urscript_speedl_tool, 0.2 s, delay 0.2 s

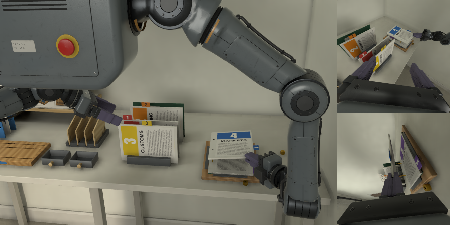R 240 589 946, -41 9 91, 9 99 -6, 4. L -189 435 981, 78 56 26, 32 0 -95, 94. Base. Camera 673, -2 41 91, 100 4 0

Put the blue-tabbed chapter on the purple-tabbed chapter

speedl(in_tool([0.000, 0.045, 0.002, 0.00, 0.00, 0.00]), a=5) # right
rq_move(254) # right
speedl(in_tool([0.000, 0.000, 0.000, 0.00, 0.00, 0.00]), a=5) # left
rq_move(0) # left
set_base([0.000, 0.000, 0.00])
